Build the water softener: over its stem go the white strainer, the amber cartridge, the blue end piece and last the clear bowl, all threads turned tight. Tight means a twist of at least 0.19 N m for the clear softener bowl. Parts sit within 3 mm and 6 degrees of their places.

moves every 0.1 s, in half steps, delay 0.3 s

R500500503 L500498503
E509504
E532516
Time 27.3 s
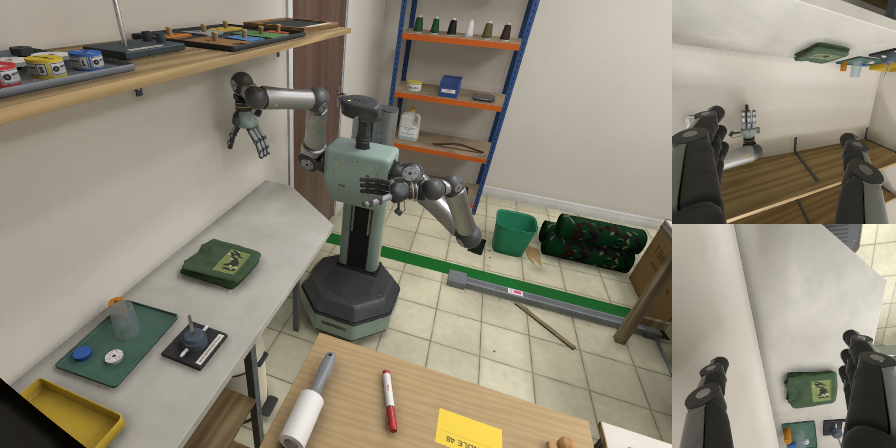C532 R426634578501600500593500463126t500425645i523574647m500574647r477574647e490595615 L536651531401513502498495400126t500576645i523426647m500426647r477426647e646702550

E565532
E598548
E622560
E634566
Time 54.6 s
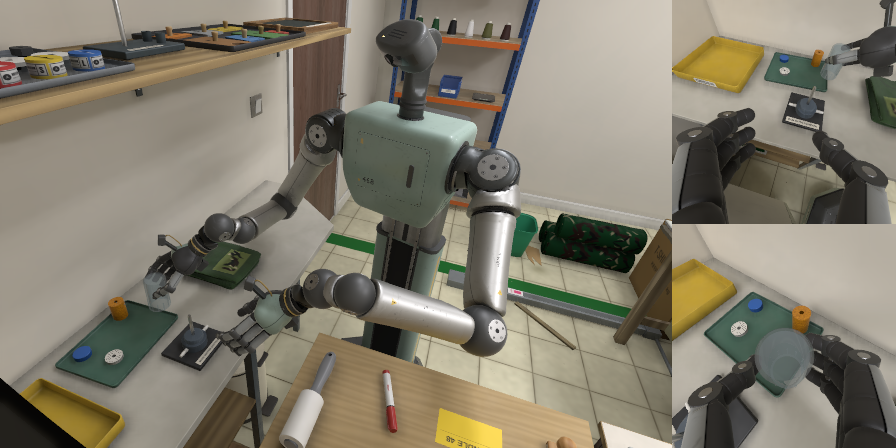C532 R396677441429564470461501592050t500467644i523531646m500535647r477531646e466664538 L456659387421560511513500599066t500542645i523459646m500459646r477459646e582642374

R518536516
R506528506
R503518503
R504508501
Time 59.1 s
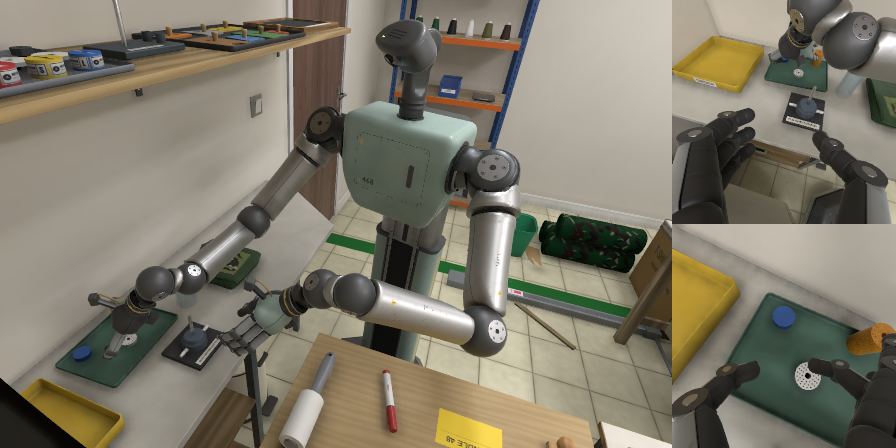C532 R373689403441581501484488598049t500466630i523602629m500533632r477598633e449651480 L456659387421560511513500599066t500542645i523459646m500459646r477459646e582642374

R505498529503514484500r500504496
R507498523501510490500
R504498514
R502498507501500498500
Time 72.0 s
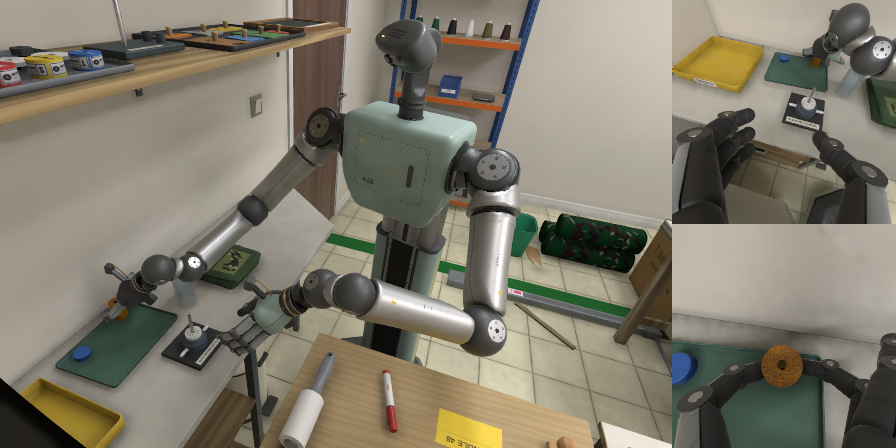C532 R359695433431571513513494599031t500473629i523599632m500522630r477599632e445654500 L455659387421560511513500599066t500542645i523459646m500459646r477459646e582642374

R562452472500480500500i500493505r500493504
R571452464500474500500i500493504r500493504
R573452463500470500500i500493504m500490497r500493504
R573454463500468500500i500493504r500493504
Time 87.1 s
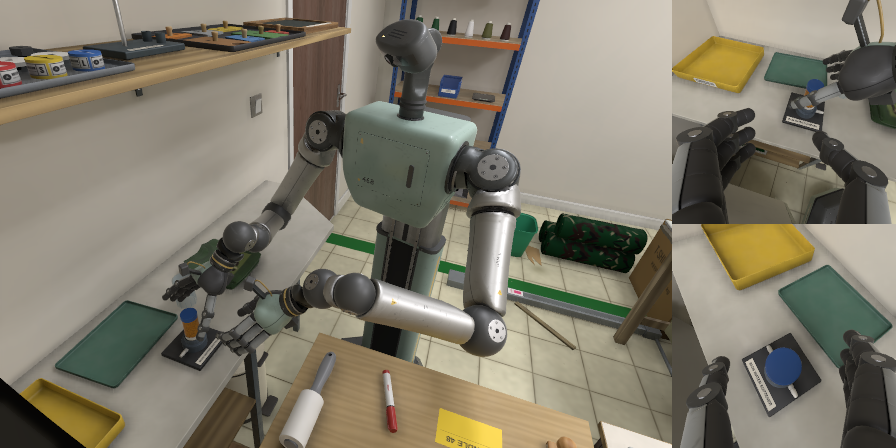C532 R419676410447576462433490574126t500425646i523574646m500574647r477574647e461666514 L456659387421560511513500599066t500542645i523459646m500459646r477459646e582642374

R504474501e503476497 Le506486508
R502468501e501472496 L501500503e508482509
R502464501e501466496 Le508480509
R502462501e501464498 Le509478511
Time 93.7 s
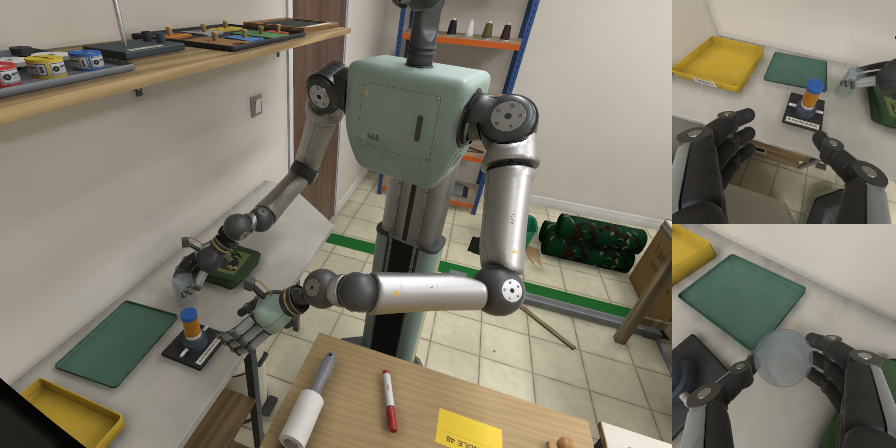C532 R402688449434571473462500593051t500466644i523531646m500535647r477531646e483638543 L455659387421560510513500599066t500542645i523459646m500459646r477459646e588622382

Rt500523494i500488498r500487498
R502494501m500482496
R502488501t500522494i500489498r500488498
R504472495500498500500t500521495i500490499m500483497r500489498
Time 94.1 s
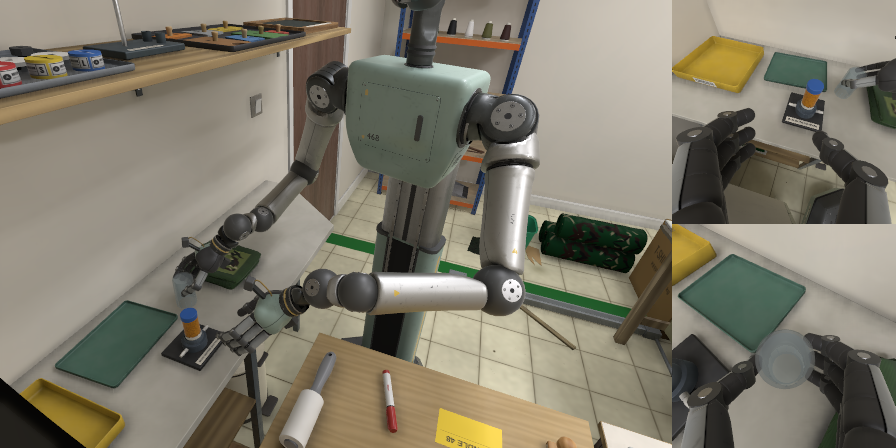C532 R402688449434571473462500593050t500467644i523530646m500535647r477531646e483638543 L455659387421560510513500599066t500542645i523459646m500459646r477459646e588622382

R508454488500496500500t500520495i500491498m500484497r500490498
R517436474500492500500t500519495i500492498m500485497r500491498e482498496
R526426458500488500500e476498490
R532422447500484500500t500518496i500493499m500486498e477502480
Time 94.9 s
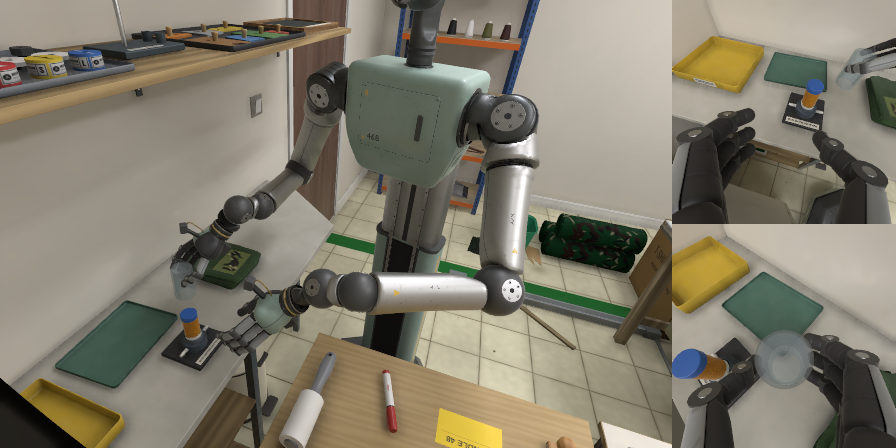C532 R410664435439571464448499586050t500467644i523530646m500534647r477530646e478638540 L455659387421560510513500599066t500542645i523459646m500459646r477459646e588622382

R542436432500480500500
R540454431498482499500
R540476435498486499500t500517496m500487497
R528504459
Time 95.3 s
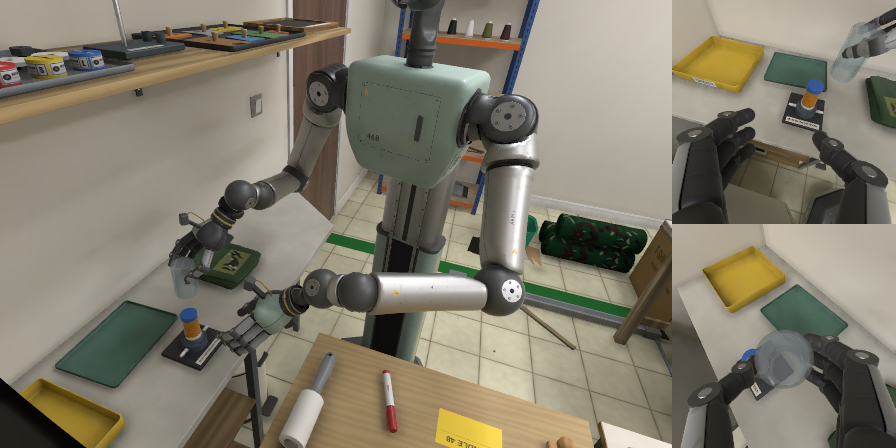C532 R417651423445571456437499578050t500467644i523530646m500534647r477530646e475640529 L455659387421560510513500599066t500542645i523459646m500459646r477459646e588622382

R511522485
R505518497
R504506501
R504500501500498500500
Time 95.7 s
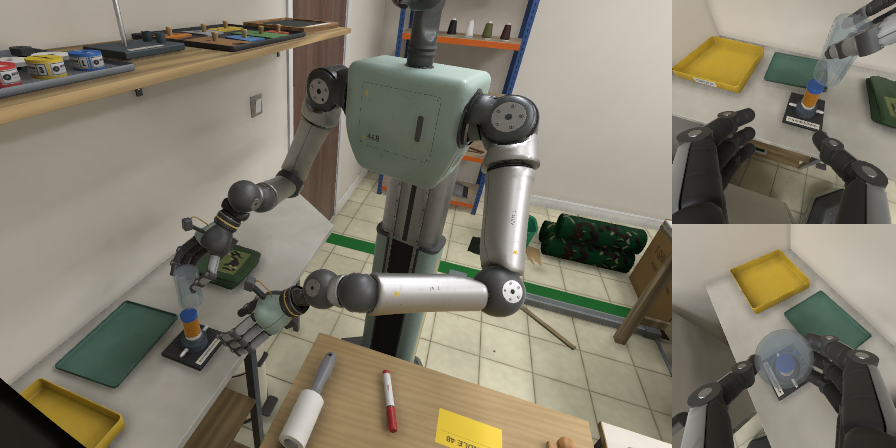C532 R423651413448571453433499574050t500466644i523530646m500534647r477530646e471640524 L455659386421560510513500599066t500542645i523459646m500459646r477459646e588622382

hold
hold
R492506493
R482514485
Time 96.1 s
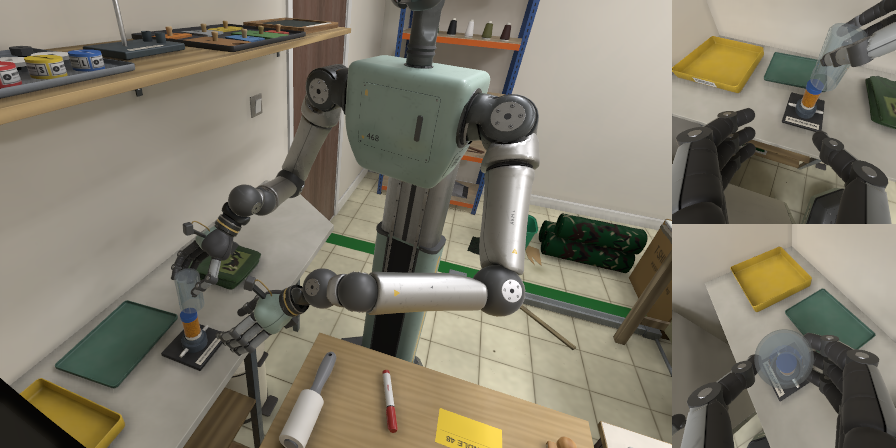C532 R423652413448571452432500573050t500466644i523530646m500534647r477530646e473640524 L456659387421560510513500599066t500542645i523459646m500459646r477459646e588622382

R487518489
R497520497
R502522501502500501500e490496505
R503526503
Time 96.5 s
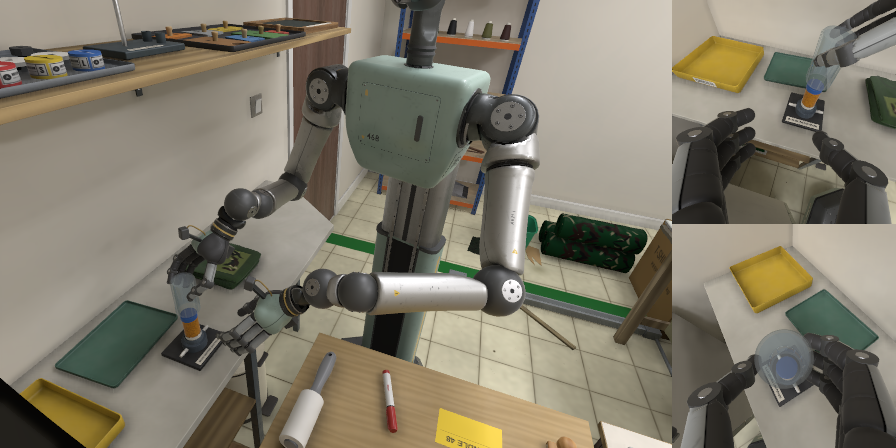C532 R420655410448571452432500573050t500466644i523530646m500534647r477530646e475642521 L455659387421560510513500599066t500542645i523459646m500459646r477459646e588622382

R501534503
R504544501501500498500
R504544501
R502544501
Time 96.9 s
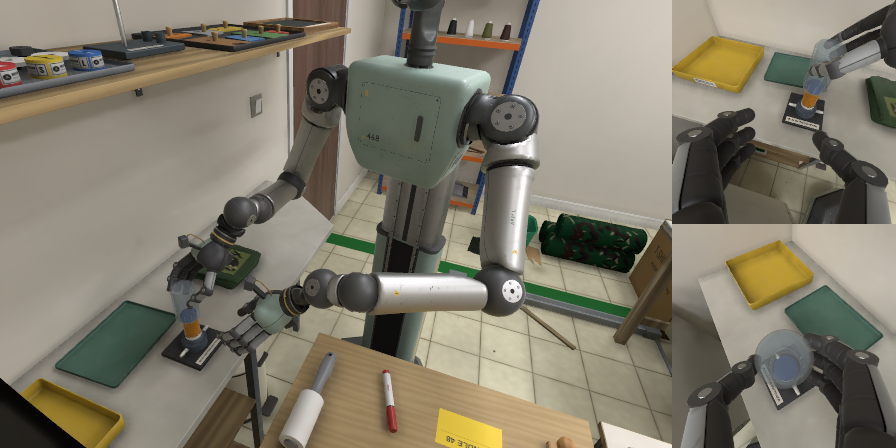C532 R420662411448571453432499573050t500466644i523530646m500534647r477530646e474641522 L455659387421560510513500599066t500542645i523459646m500459646r477459646e588622382

R502540501
R504534501e496498501
R503524503e494498500
R501516503e497500497
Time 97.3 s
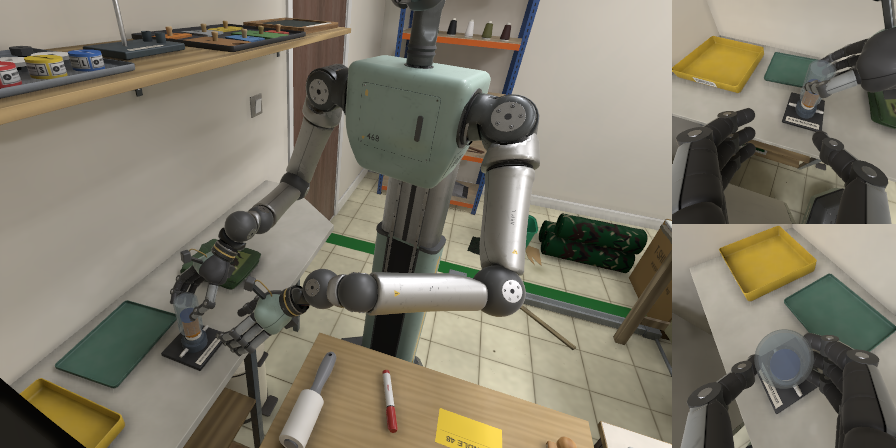C532 R420672410449572453432499573050t500466644i523530646m500534647r477530646e477642523 L456659387421560510513500599066t500542645i523459646m500459646r477459646e588622382

R502512501500500500500e502500494
R502508501e502500494
Re499500496
hold
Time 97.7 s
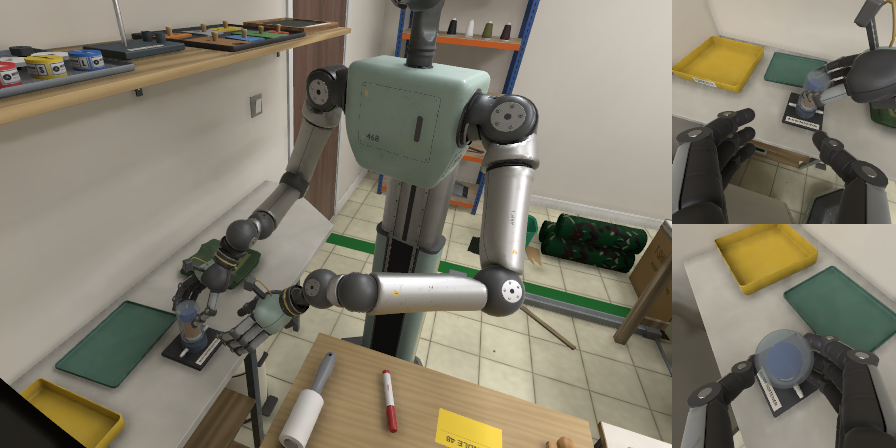C532 R420677410449572453432499573050t500466644i523530646m500534647r477530646e476642524 L455659387421560510513500599066t500542645i523459646m500459646r477459646e588622382

hold
Rt500513498i500495499m500490499r500494499
Rt500505500i500498500m500497500r500498500
Rt500499500i500501500m500501500r500501500
hold
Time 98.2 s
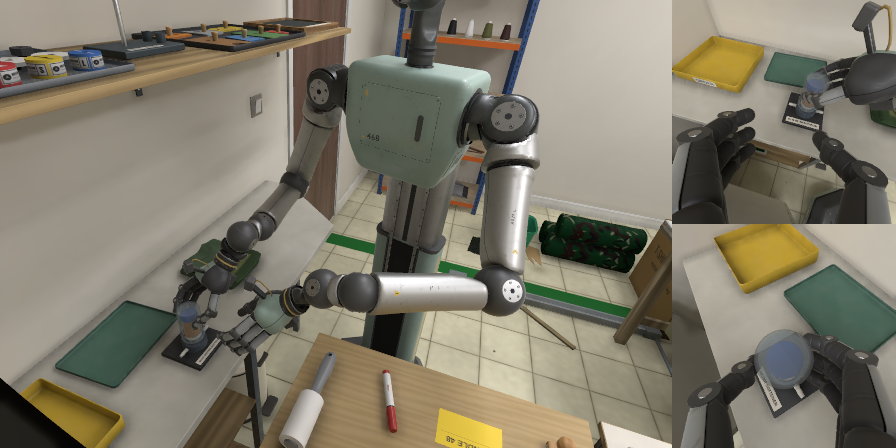C532 R420677410449572453432499573053t500464645i523530647m500535647r477531646e476641524 L456659387421560510513500599066t500542645i523459646m500459646r477459646e588622382

Ri500501500m500501500r500501500
R502500501503500499500t500500499i500501500m500501500r500501500
R501494498516488497500t500498500i500503500m500503500r500504500
R499490497531474496500t500493500i500509500m500506500r500508500
R499486497546458494500t500490500i500512500m500509500r500511500
R499486497555444493500t500492500i500510500
R499488497556432489500i500506500m500503500
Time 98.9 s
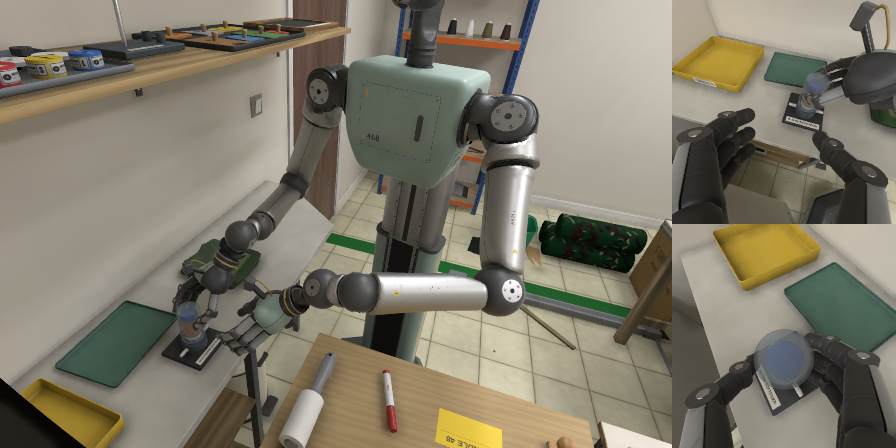C532 R420677410452576456428494569056t500463645i523532647m500537647r477533646e477642519 L455659387421560510513500599066t500542645i523459646m500459646r477459646e588622382

R499490496556422485500
R500494494550418483500
R499496496544416481500r500501500
R499498497536414480500
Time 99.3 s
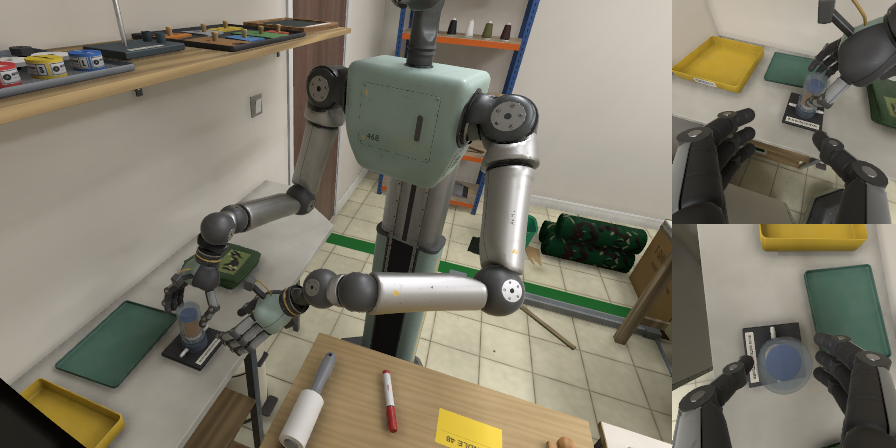C532 R419675410473593475405479525072t500455645i523543647m500544647r477543646e485643491 L455659387421560510513500599066t500542645i523459646m500459646r477459646e588622382

R498498499527412483500
R500498500516404490500
R502496501505398497500
R504496501500394500500
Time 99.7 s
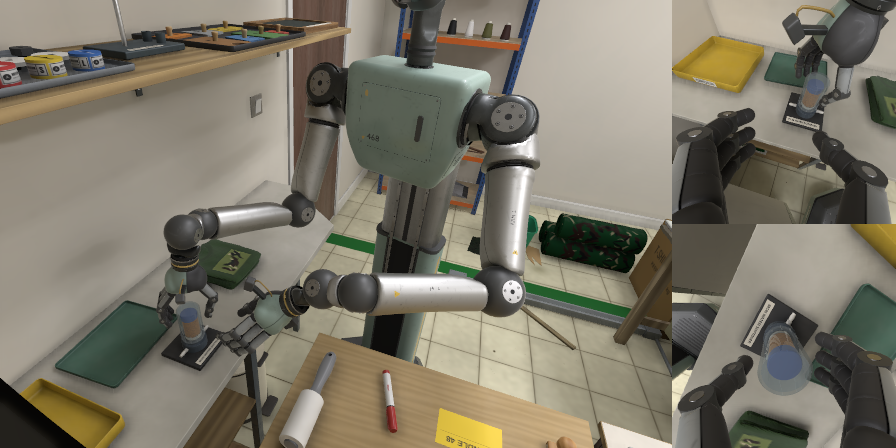C532 R419675409496600496409495458072t500455645i523543647m500544647r477543646e481634471 L455659386421560510513500599066t500542645i523459646m500459646r477459646e588622382

R502498501500390500500
R501498503500392500500
R502498501498392499500e494494494 L499500502
R502498501498394499500e495500503 L490514511499504502500
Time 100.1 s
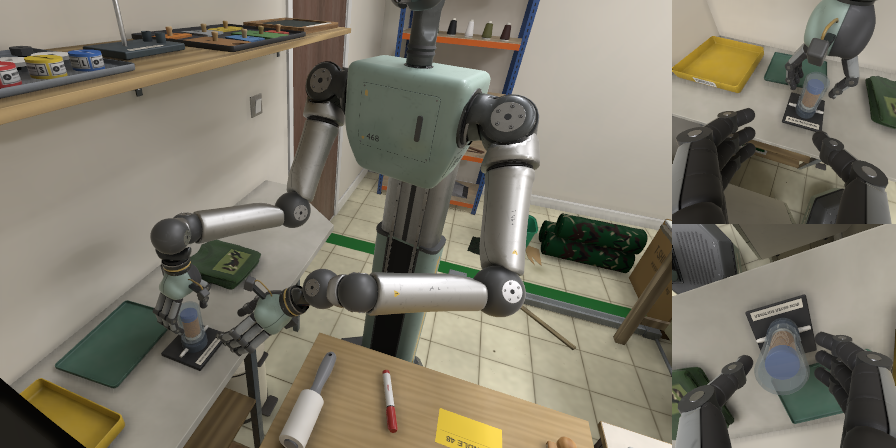C532 R419675409500600500466500406072t500454645i523543647m500544647r477543646e479631465 L456659387421560510513500599066t500542645i523459646m500459646r477459646e588622382

R501498503499392502500e493500502 L478530522496508505500
R501498503499390502500e494498500 L462548532493512508500
R501498503500392500500e494498500 L452562537492518512500
R501498503500392500500e494498500 L448570542489522513500
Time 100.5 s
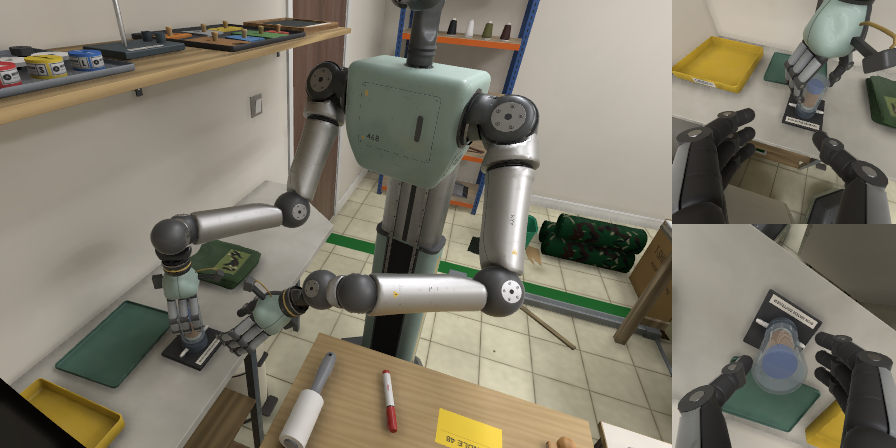C532 R419675409500600499545499411072t500454645i523543647m500544647r477544646e480630464 L454661388421560512515500599066t500542645i523459646m500459646r477459646e586623384

R501498503500390500500e494498500 L450574544489524515500
R501498503500392500500e493500502 L450576542489524515500
R501496503500394500500e494500504 L453576539489524515500
R501496503500406500500 L464566532492518512500
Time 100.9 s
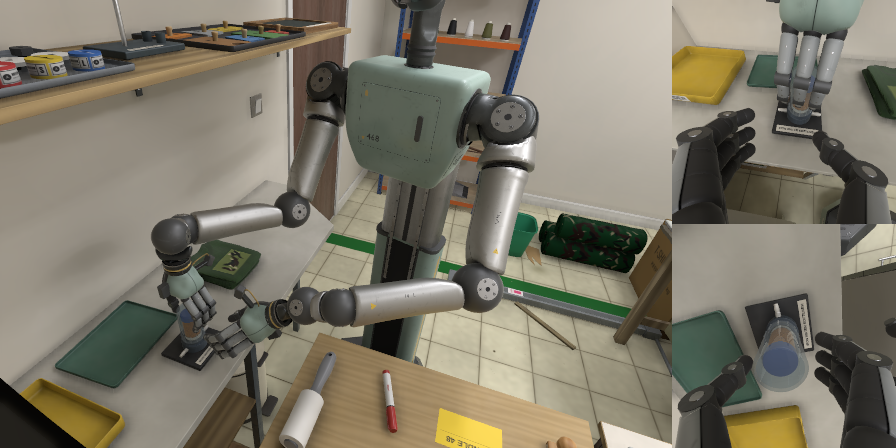C532 R419675409500600500596500473072t500454645i523543647m500544647r477544646e480630464 L443675396418554520529509595066t500542645i523459646m500459646r477459646e575626390

R501498503498424499500e494498500 L473554523493512508500
R504498501498456499500 L487540515
R504498501 L496524507497504501500
L501518503
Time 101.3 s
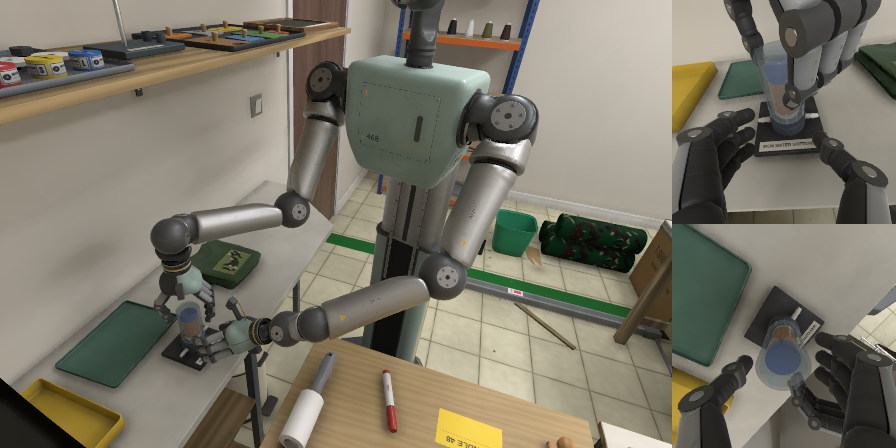C532 R419675410500600500589500545072t500454645i523543647m500544647r477544646e480630464 L433691404417547529542519589066t500542645i523459646m500459646r477459646e559624398

L501514503
hold
hold
Lr500500501
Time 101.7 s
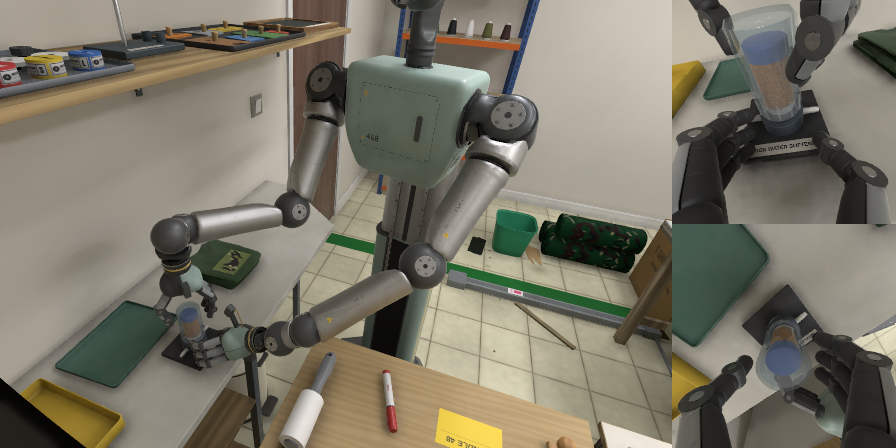C532 R419675409500600499583500556072t500454645i523543647m500544647r477544646e480630464 L431697405417547531545522587066t500542645i523459646m500459646r477459646e554622401

hold
Rt500502500i500498500m500499500r500498500
R501498503t500505500i500495500m500495500r500495500 Lt500500501
R499498504
R499498504502500501500t500505500i500495500m500495500r500495500
R497498503t500505500i500495500m500495500r500495500 Lt500501500
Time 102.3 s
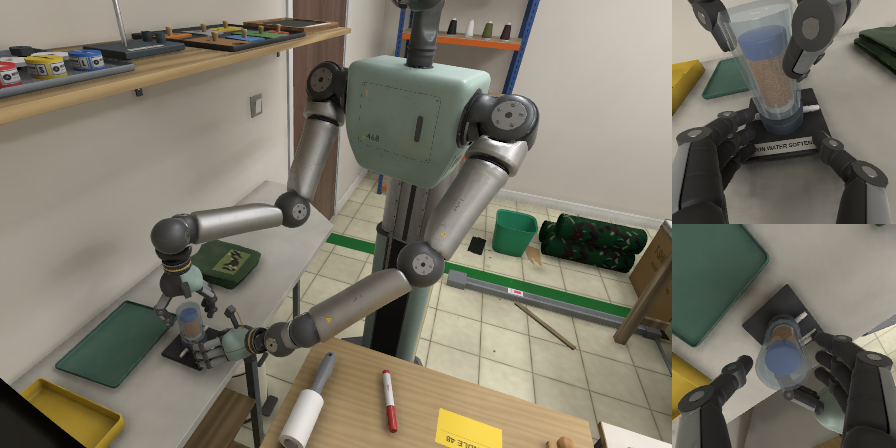C532 R419675409500600499583500556071t500455645i523543647m500544647r477543646e480630464 L431697405417547530544522587065t500542645i523459646m500459646r477459646e554623401

Rt500505500i500495500m500495500r500495500 Lt500501500
Rt500505500i500495500m500495500r500495500
Rt500505500i500495500m500495500r500495500
Rt500505500i500495500m500499500r500495500
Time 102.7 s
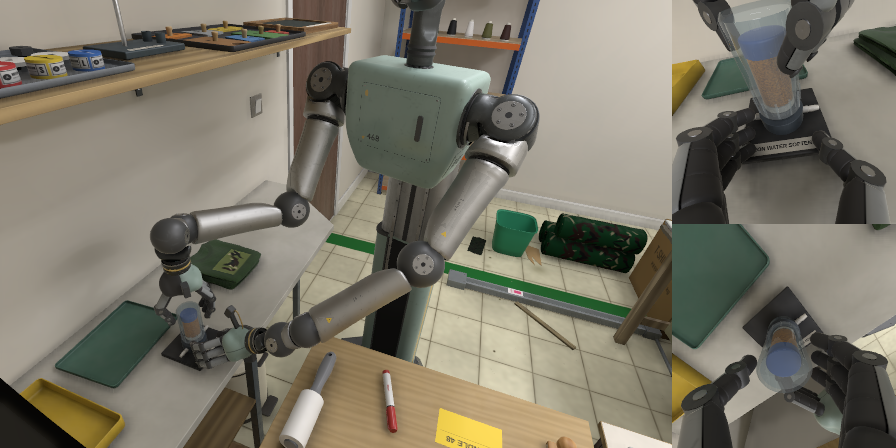C532 R418675410500600500583500555060t500461645i523537647m500538647r477537646e479630465 L431697405417547531544522587065t500542645i523459646m500459646r477459647e554623401

Rt500505500i500495500r500495500
Rt500499500i500495500r500495500 Lr500499501
Rt500499500i500495500r500495500
R504498501500504500500i500495500r500495500
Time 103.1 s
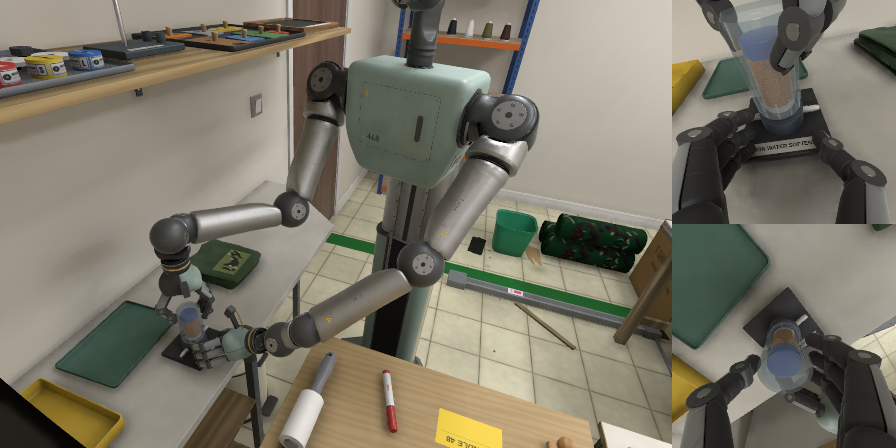C532 R418675410500600500583500555053t500465645i523531647m500535647r477531646e479630465 L431697405417547530544522587065t500542645i523459646m500459646r477459647e554623401

R502498501500526500500i500495500r500501500
R502500501500552500500i500498500r500501500
R501500503499578502500t500506499i500498499m500497499r500498499
R502500501499594502500t500512498i500495498m500494499r500493499
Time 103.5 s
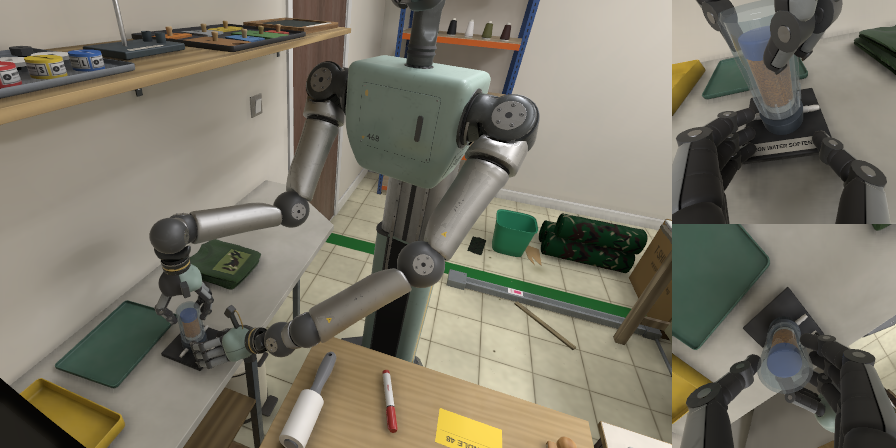C532 R419675410500600500585500552054t500464645i523526647m500536647r477527647e479630465 L431697405417547530544522587066t500542645i523459646m500459646r477460647e554623401

R500498500500602500500t500517497i500493498m500491499r500491499
R500498500500604500500m500492499 Lr500499500
R500498500502604501500i500491498m500491498r500492498
R500500500502604501500 Lr500498500
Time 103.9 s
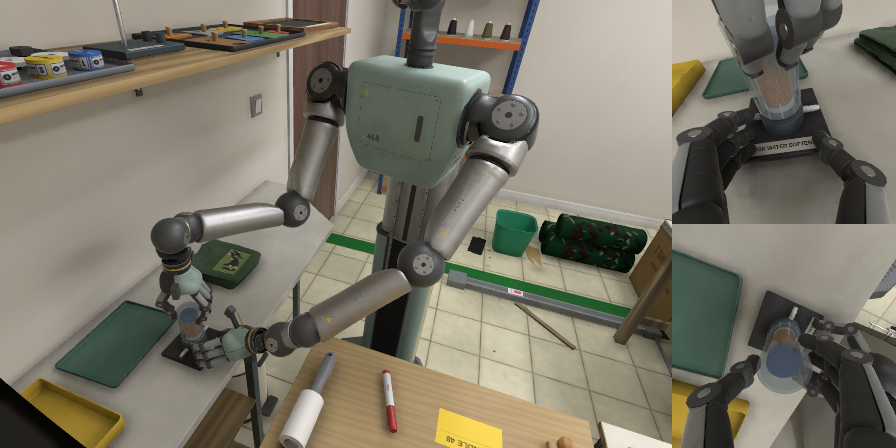C532 R418675410500600500600500494051t500466645i523525646m500535647r477526646e479633469 L431697405417547530544522587065t500542645i523459646m500459646r477459647e554623401

R500500500499604502500
R500498500499604502500t500515496m500491499
R498498499499604502500 Lt500502499
R497500501502606501500
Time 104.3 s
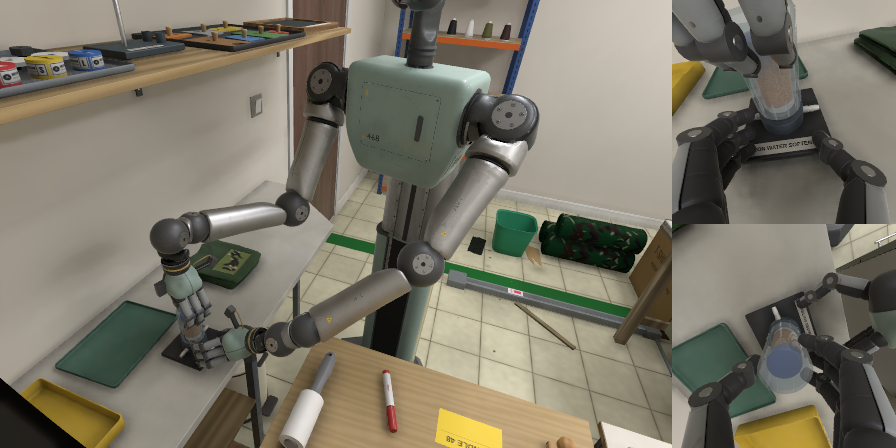C532 R419675410500600501565500424050t500466645i523524646m500534646r477526646e479635474 L431697405417547530544522587065t500542645i523459646m500459646r477459647e554623401

R497498501502604501500
R497498501499604502500 Lt500501500r500499500
R497500501499604502500 L502502501
R497500503502604501500
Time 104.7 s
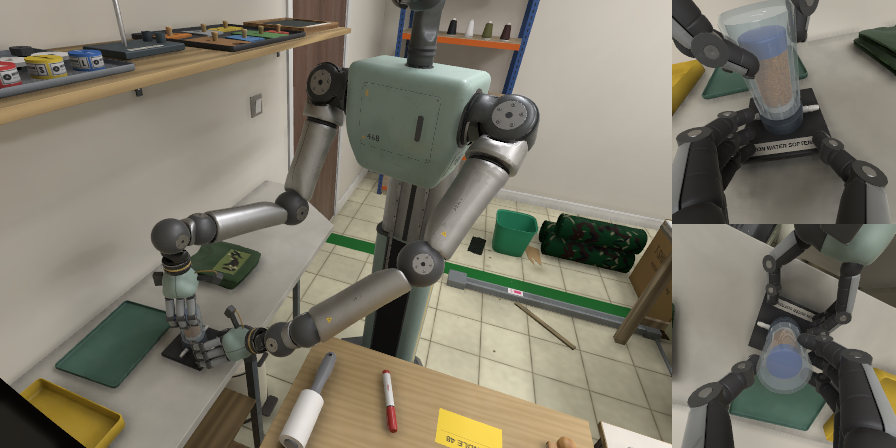C532 R419675410500600500492500400050t500466645i523524646m500534646r477525646e477636477 L431697405417547530544522587066t500543644i523459646m500459646r477459647e553622401

R497498503502604501500
R497498503502606501500
R497500503502604501500
R497500503501604503500i500493498
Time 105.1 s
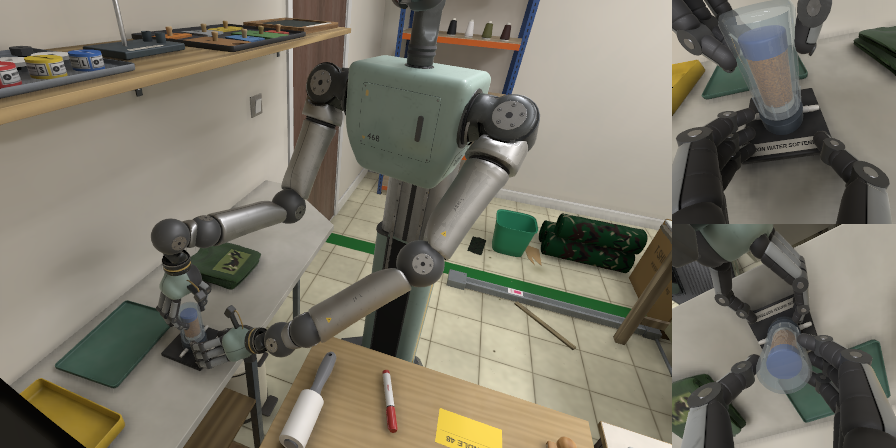C532 R419675410500600500424500436050t500466645i523524646m500534646r477525646e474636479 L431697405417547530544522587067t500543644i523459646m500459646r477459646e553622401

R499498504501604503500 Lt500499501
R499498504500604500500
R499500504500604500500
R499498504502604501500
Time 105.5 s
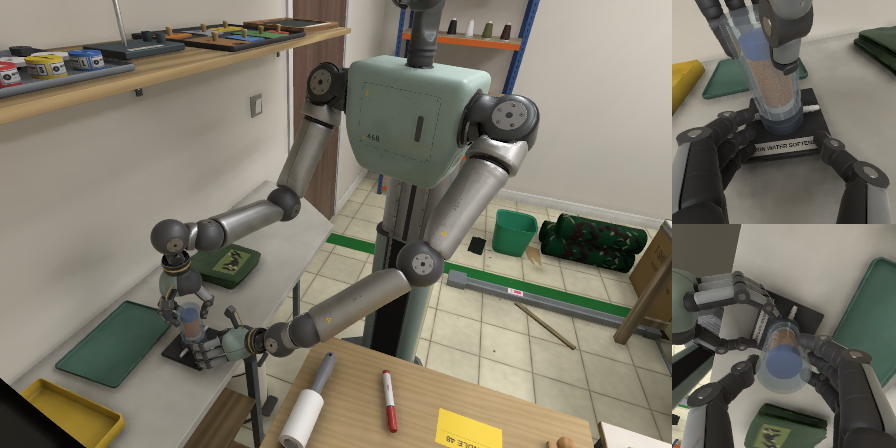C532 R419676410499600500400499509050t500465645i523523646m500533646r477525646e470635480 L431697405417547531544522587067t500544644i523459646m500459646r477459646e553622401

R499498504502604501500 Lt500499500
R499498504500604500500
R499498504500606500500
R499498504502604501500
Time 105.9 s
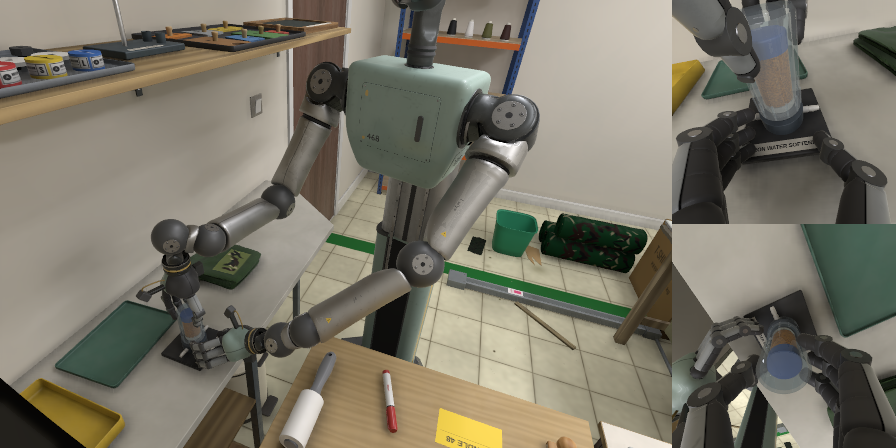C532 R419676410500600500436500577050t500465645i523523646m500533647r477525646e466633480 L431697405417547531545522587066t500543645i523459646m500459646r477459646e553622401

R499498504502604501500 Lt500498500r500498501
R499498504502606501500e494492492
R499498504500604500500e504498495
R499498504500600500500
